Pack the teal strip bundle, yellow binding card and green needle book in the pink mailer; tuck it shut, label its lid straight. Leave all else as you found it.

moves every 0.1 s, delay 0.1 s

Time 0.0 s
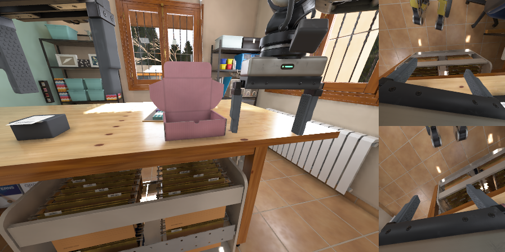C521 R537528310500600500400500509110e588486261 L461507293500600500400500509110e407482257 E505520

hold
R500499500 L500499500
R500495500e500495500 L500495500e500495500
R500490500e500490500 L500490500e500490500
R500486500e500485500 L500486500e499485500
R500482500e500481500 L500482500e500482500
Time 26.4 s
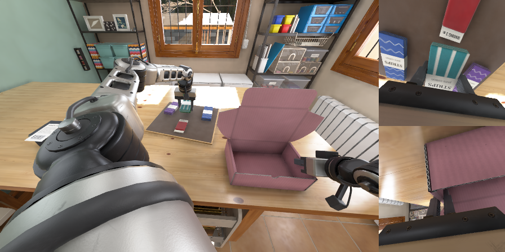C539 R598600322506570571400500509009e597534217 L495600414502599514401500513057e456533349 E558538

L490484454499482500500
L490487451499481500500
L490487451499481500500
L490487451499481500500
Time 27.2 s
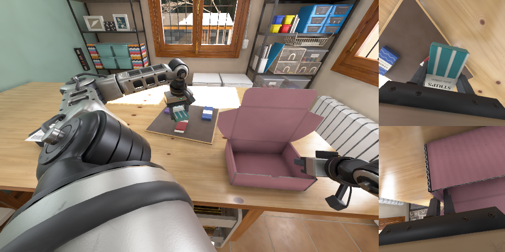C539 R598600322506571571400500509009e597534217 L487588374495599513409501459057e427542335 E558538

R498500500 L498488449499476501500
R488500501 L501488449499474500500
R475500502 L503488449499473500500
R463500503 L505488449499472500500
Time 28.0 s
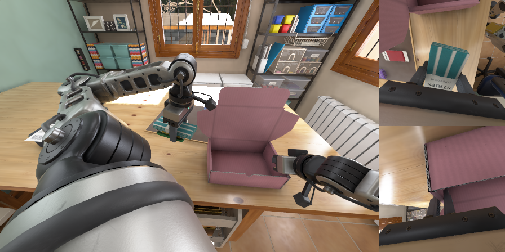C539 R576600324507571571400500509009e594534221 L490578332488599506464501407057e426541335 E558538

R453500504 L515498486499483500500
R453500504 L515500492499486500500
R452501504 L514500494499488500500
R452500503 L509500496499493500500
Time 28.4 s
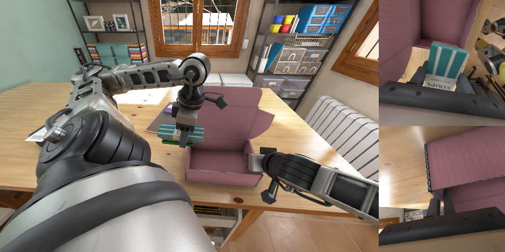C539 R556600326507570571400500509009e589537228 L496577327487599502488500401057e434536340 E558538

R453500503
R453500504 L500500500500500500500
R456500504
R463500503
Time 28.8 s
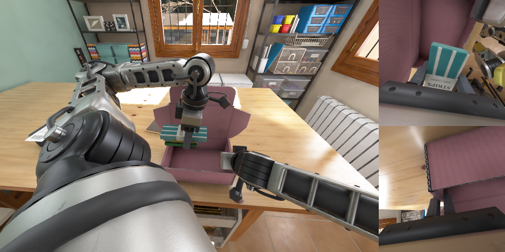C539 R535600328507570571400500509009e580540237 L498577326486599501492500400057e436534341 E558538

R473500502500499500527
R486500501
hold
R500500500
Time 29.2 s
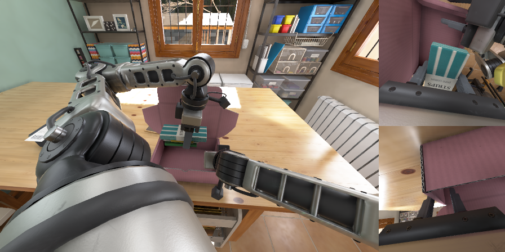C539 R526600328506570571400500509036e574541243 L498577326486599501492500400057e436534341 E558538

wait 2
R499489489
R500478479500501500500
R507474472498504501500
R515476469496508502500
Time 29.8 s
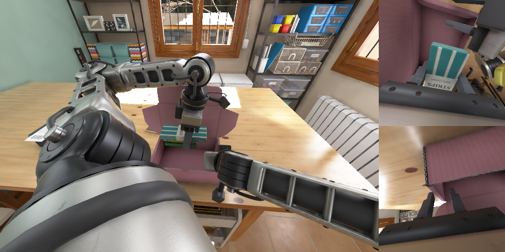C539 R526596324507570571400500509036e576538241 L498577326486599501491500400057e436535341 E558538

R527481467494513502500
R537485466493518502500
R541486465492520503500
R541486464492521504500 L500502500
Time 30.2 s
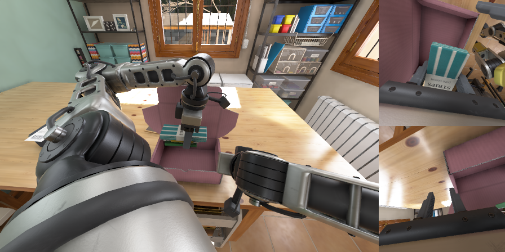C539 R536587310516576563404499527036e584531234 L498577326486599501492500400057e436535341 E558538

R540486463492524505500 L502513503
R539486462493526506500 L504525506
R538485462494529508500 L504533507
R536485463496531509500 L503535505500501500500
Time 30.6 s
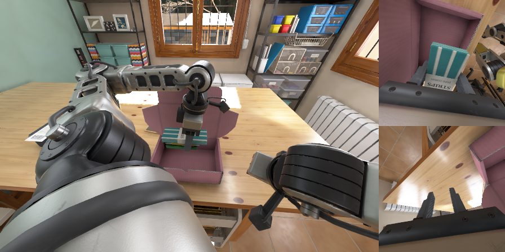C539 R553581295529583547418496557036e592526223 L499582327486599501492500400057e436535341 E558538

R532485464498532510500 L501537502
R529485466499532511500 L500539500
R527486468499532511500 L500539500
R526486468499532511500 L501537500
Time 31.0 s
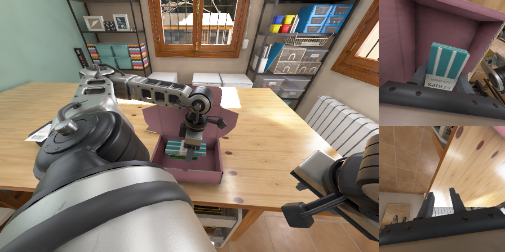C539 R567574279533589530453489587036e599524211 L499599328486599501491499400057e437536342 E558538

R526486469500532511500 L500529500
R525486469500532511500 L500520500501500500518
R524487469499531511500e506494469 L500510500
R523486470500531510500e504488466 L500500500
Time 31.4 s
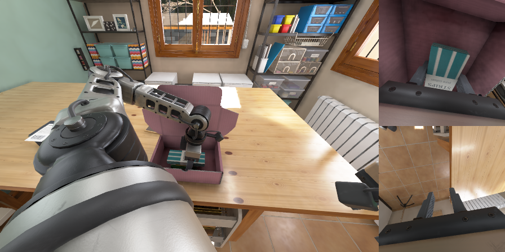C539 R578568266528595515500485599036e603523199 L500612329486599501491500400068e440537343 E558538

R523486470500531510500e502491468 L500479500
R523486470500531511500e502498468 L500460500
R523486470500531511500e500497469 L501452499
R523486470500531511500e497491467 L502451497
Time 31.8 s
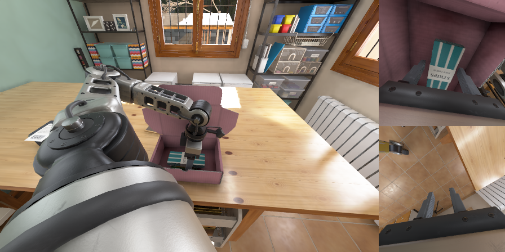C539 R588562253517599504547488588036e604520184 L500604329486599502491500400075e438536342 E558538

R523485471500531510500e495490468 L506453491499500500500
R521486474500529510500e496496473 L511455485
R513492484500518506500 L514457481
R505498494 L516458479e529475510
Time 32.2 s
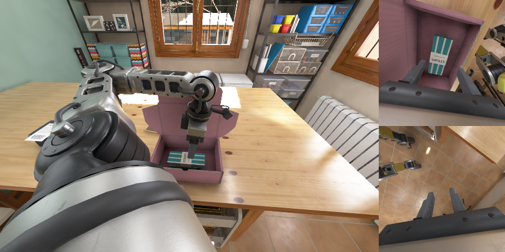C539 R597555241502600500582498557036e603517171 L502584325487599501491500400075e440534343 E558538

L516459479e531474509
L514461480e529475506
R500500500500500500500 L509476486e518483503
hold
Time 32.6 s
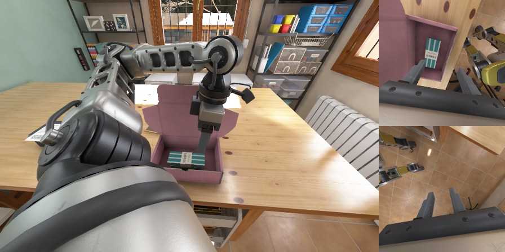C539 R598555239500600500585500553036e602518169 L509566316486599501491500400075e452523347 E558538

hold
hold
L500500500
B499500505
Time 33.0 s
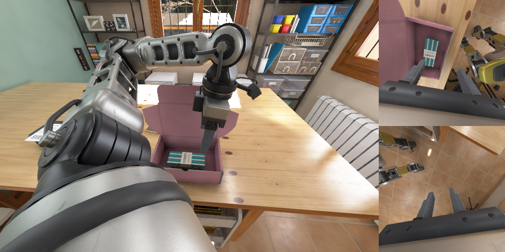C539 R598555239500600500585500553036e602518169 L510564315486599501491500400075e454522347 E558538

B497500515
B495500526
R499499501 B494500535
L499500500 B492500544
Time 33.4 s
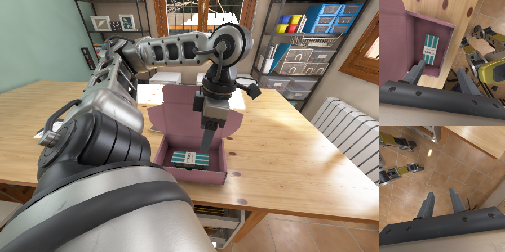C539 R598555239500600500585500553036e602518169 L510564315486599501491500400075e454522347 E558538

R500500501 B490499553
B489499561
B488499568
R500500501 L499500500 B487499573
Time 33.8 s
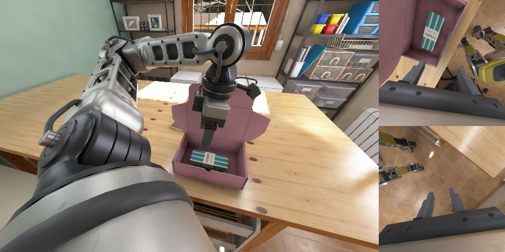C539 R598555239500600500585500553036e602518169 L509564315486599501491500400075e454522347 E558538

B487499576
B486499579
B486499581
B486499581
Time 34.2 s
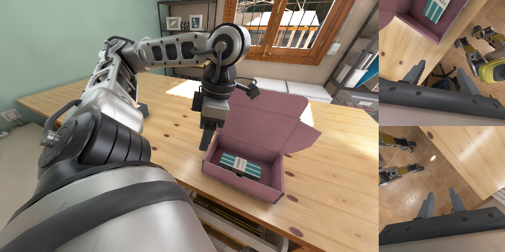C539 R598555240500600500585500553036e602518170 L509564315486599501491500400075e453522347 E558538

B486499579
B487499576
B487499571
B488499566
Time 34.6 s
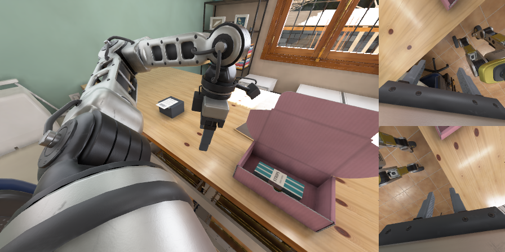C539 R598555240500600500585500553036e603518170 L509564315486599501491500400075e453522347 E558538

B490500559
R500500499 B491500552
L501500501 B492500543
L501500500 B494500533
